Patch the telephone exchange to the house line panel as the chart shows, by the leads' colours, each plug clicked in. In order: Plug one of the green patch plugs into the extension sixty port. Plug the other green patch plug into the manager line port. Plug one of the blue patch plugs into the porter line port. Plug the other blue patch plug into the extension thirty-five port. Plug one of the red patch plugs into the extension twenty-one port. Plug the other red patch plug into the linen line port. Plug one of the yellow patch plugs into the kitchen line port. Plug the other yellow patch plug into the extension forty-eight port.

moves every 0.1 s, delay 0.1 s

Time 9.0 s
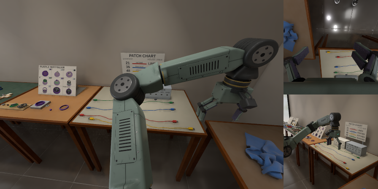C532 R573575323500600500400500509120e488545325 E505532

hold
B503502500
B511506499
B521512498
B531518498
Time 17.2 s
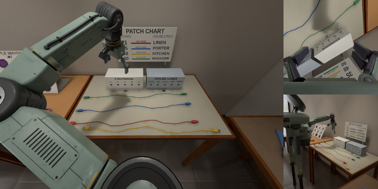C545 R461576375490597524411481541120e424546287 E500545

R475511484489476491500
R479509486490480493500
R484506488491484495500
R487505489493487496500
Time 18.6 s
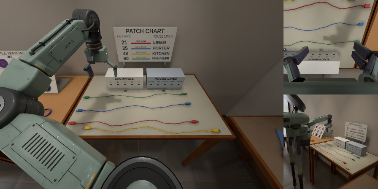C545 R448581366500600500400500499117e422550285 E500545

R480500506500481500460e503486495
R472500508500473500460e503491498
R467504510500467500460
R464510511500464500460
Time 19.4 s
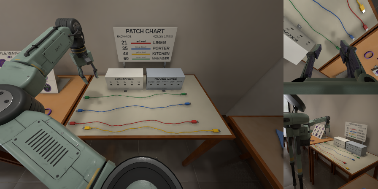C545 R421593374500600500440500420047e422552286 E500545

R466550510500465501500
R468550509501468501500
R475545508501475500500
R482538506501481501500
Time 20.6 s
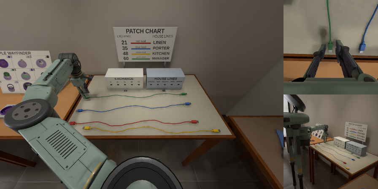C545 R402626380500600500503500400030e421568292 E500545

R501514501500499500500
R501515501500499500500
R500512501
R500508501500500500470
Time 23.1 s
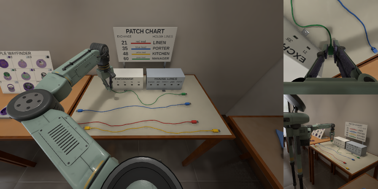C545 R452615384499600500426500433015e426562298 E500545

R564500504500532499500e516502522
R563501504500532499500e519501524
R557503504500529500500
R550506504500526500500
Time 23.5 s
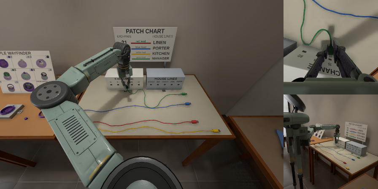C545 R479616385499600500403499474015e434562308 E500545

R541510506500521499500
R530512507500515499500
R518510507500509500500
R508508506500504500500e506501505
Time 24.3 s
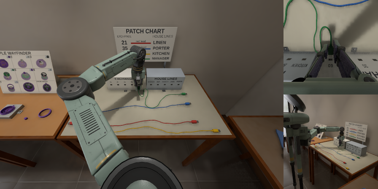C545 R494621389500600500400500500015e442566316 E500545

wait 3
R500500503
R501500505
R501500507
R500500507
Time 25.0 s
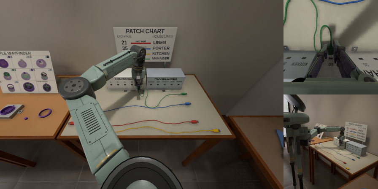C545 R494621391500600500400500500015e443566317 E500545

R500500508
R500500508
R500500508501500500500
R500500508
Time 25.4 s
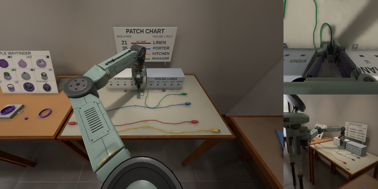C545 R494621394500600499400500500015e445567319 E500545

R500500508
R500500509
hold
hold
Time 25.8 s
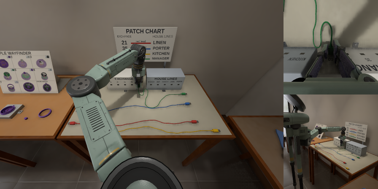C545 R494621395500600498400500500015e447567320 E500545

R500500502
R500500500502500500515
hold
hold
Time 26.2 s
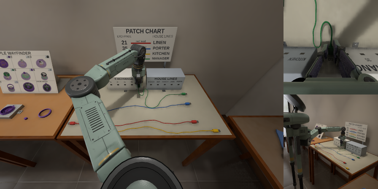C545 R494621395500600500400500500019e446567319 E500545

hold
hold
hold
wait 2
R500496498
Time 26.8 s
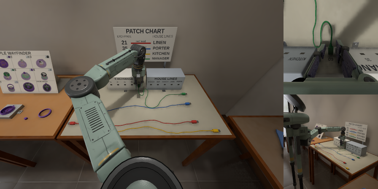C545 R494621395500600500400500500030e446567319 E500545

R501491496
R502485494500501500500
R505483492500503500500e499489497
R517485492499510500500e505490501
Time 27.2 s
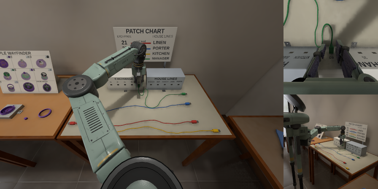C545 R495615392500600501400500502030e445564318 E500545

R531489494499517500500e513495508
R546495497500524500500e522499515
R555499498500530500500e530500519
R561500498500533500500e535502520
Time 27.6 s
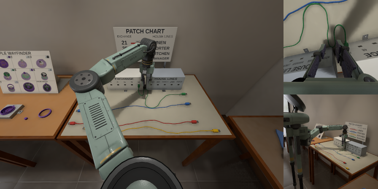C545 R514612390500600500407500536030e454562323 E500545

R564500498500534500500e541502521
R565500497500535500500e543503519
R563500498500534500500e545502516
R563500498500534499500e548501514
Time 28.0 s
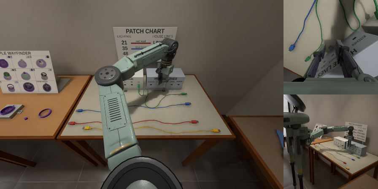C545 R542612389500600500438500579030e474563332 E500545

R561502498500533499500e548503511
R555510498501530500500e546507509
R548518499501526500500e541511506
R539524499501521499500e531514504
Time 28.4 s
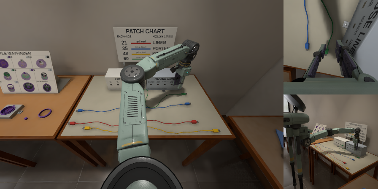C545 R567616388499600499481500598030e495566336 E500545

R529526499501516499500e521514502
R516521500501509499500e511509501
R506514500500504500500
R501506500500501500500
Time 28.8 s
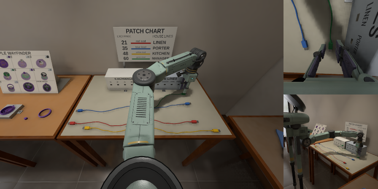C545 R576625387499600500497500600030e502570336 E500545

hold
hold
hold
R500505500500501500500
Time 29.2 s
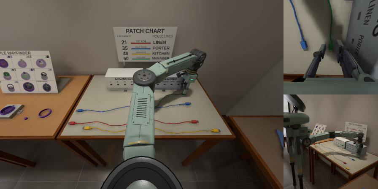C545 R576626387500600500497500600030e502571336 E500545

R499510500500502500500
R499514500500503500500
R499514500500503500500
R500511500
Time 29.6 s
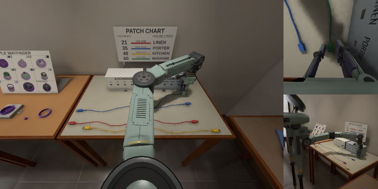C545 R575631387500600500501500600030e501574336 E500545

R500508500500500500470
hold
hold
hold
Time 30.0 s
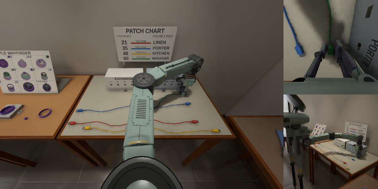C545 R575633387500600500501500600018e501575336 E500545

hold
hold
hold
hold
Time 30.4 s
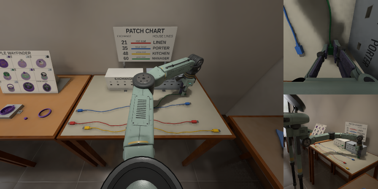C545 R575633387500600500501500600015e501575336 E500545

hold
hold
R500493500
R500484500
R496476500500495500500
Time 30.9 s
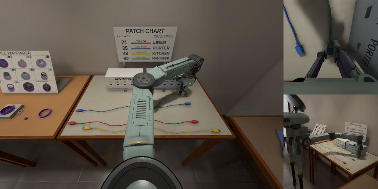C545 R575631387500600500501500600015e501573336 E500545

R492472499500489500500e492483498
R486471499500480500500e487483498
R480475499500472500500e483485498
R476483499500467500500e478488497
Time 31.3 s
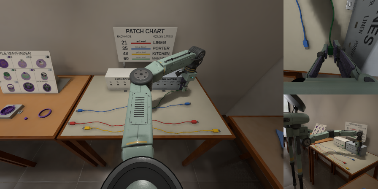C545 R571619387500600500478500598015e495567336 E500545

R473489499499463500500
R473495499499462500500
R472499499500462500500e474497496
R473500498500463500500e475495495
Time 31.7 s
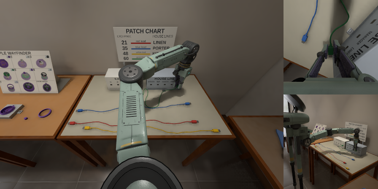C545 R559615387500600500430500571015e484564334 E500545

R473500498499463500500e477496495
R476503499499466500500e480499495
R478507500500469500500e482501496
R483510502500475500500e487502497
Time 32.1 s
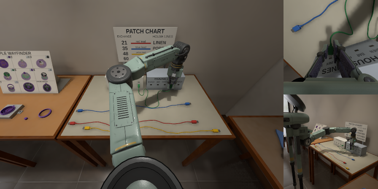C545 R548616386500600500403500524015e474564332 E500545

R487511504500482500500
R492510505500489500500
R497508505500496500500
R499505504
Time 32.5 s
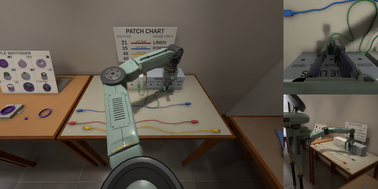C545 R543620388500600500400500501015e472565332 E500545

R500502503
hold
hold
hold
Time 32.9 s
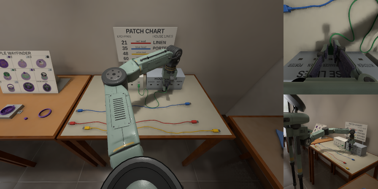C545 R543621389500600500400500501015e473566332 E500545

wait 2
R500500502
R500500505
R500500506
R500500507
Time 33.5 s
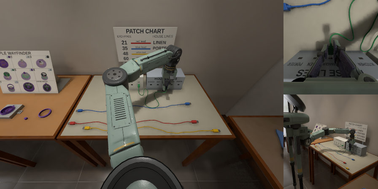C545 R543621391500600500400500501015e474566332 E500545

R500500507
R500500507
R500500508
R500500509
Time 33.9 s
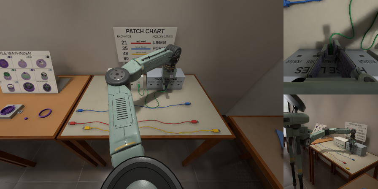C545 R543621393500600499400500501015e476567333 E500545

R500500508
R500500508
R500500508502499500500
hold
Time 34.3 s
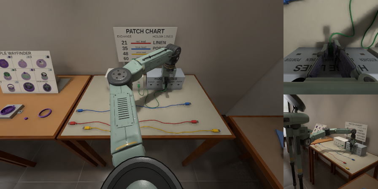C545 R543621395500600499400500500015e478567334 E500545

hold
R500500502
R500500500502500500515
hold
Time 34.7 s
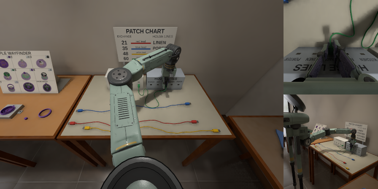C545 R543621394500600500400500500016e477567333 E500545

hold
hold
hold
hold
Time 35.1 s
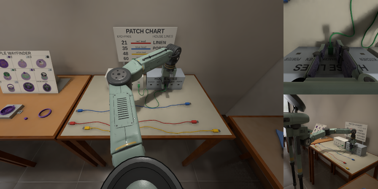C545 R543621395500600500400500500030e477567333 E500545

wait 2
R500495498
R500490495
R501485492500502500500e496490497
R504483489499505500500e498488497
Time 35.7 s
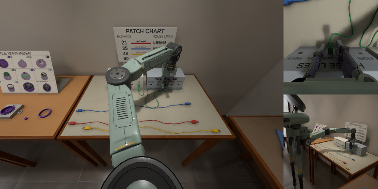C545 R543617393500600501400500501030e476564332 E500545

R510484486499513500500
R516489482500521500500
R522496479500529500500
R527499477499535500500e509501502
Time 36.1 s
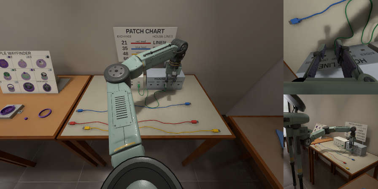C545 R550612385500600501405500532030e477562332 E500545

R529500477499538500500e513499503
R529500476500539500500e512501503
R529500475500539500500e513503503
R528502476500537500500e513505503
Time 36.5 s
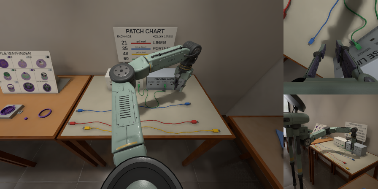C545 R562612374500600501439499579030e482563334 E500545

R526508478499535500500e515507504
R523515481499531500500e514509504
R519523484500525500500e509512503
R514527488500519499500
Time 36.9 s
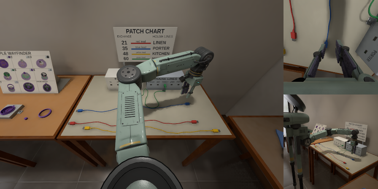C545 R572619365499600500482500598030e488567335 E500545

R509523493500512499500
R504516497500505500500
R501507499
hold
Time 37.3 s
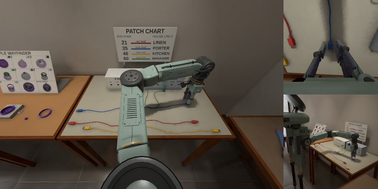C545 R575626363500600500493500600030e489571336 E500545

hold
R499505500
R499510499
R499514499
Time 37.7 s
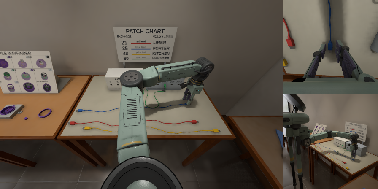C545 R575628363500600500493500600030e489572336 E500545

R499514500
R499512500
R500508500500501500470e500500500
hold
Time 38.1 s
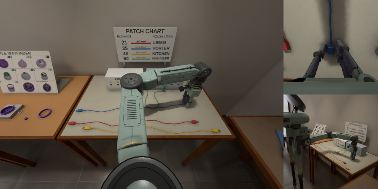C545 R574633363500600500494500600030e488574336 E500545

R500500500500500500500
hold
hold
hold
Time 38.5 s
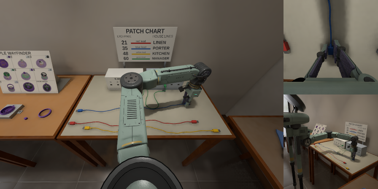C545 R574633363500600500494500600016e488574336 E500545

hold
hold
hold
hold
R500493500
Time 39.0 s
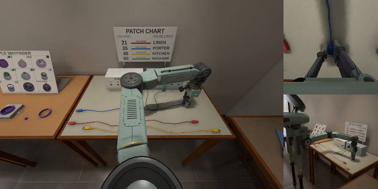C545 R574633363500600500494500600015e488574336 E500545

R500485500500499500500
R499477502500495500500
R499472505500490500500
R497471510500482500500
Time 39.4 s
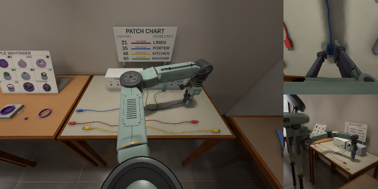C545 R574626364500600500488500599015e489570336 E500545

R497475514500474500500e503484498
R496481517500468500500e503485498
R495487519500464500500e504490499
R495494519500463500500e505495500
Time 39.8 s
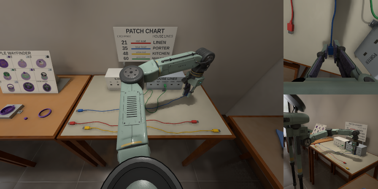C545 R573616370500600500449500586015e490565335 E500545

R495499519500463500500e505497500
R495500520500463500500e505498500
R495500520501464500500e504499500
R496504517501468500500e503500500
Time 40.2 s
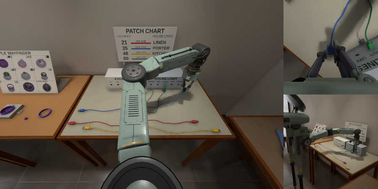C545 R570615379500600499411500545015e492564335 E500545

R497507516501471500500e505502501
R497510515500477500500e505504501
R497511513500483500500
R498510510501490500500
